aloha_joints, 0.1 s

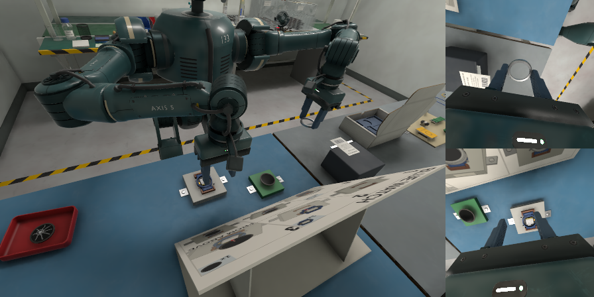R joints 92 28 -81 91 92 -100 63, 487 -105 94, 0 1 -100, -1 -100 -1, 58. L joints 114 59 -102 115 -75 94 143, 399 252 119, 0 1 -100, -100 3 0, 48. Torso joints 312. Base. Camera 753 -258 470, -63 36 -69, 42 90 9
[1.991, 1.031, -1.775, 2.005, -1.311, 1.633, 2.500, 0.44, 1.600, 0.496, -1.407, 1.581, 1.599, -1.742, 1.095, 0.53, 0.312, 0.000, 0.000, 0.000]

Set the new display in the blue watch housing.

[1.990, 1.031, -1.775, 2.005, -1.311, 1.632, 2.499, 0.27, 1.599, 0.342, -1.409, 1.473, 1.579, -1.732, 1.138, 0.53, 0.312, 0.000, 0.000, 0.000]
